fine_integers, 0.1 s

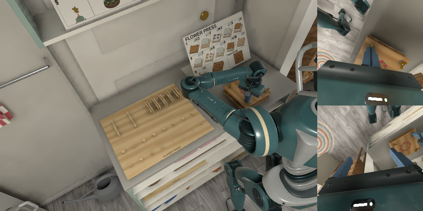R 286 -205 321, 0 0 -100, 0 100 0, 110. L 329 81 78, 0 0 -100, 81 58 -1, 2. Base. Camera -301 538 980, 62 0 -79, -15 -98 -12
28613,-20531,32133,9,31414,3,11000,32923,8148,7769,-14389,-27913,92,227,0,0,0

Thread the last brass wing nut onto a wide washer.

28643,-20526,32146,9,31416,-1,11000,32930,8167,7582,-19521,-24580,97,49,-10,14,1
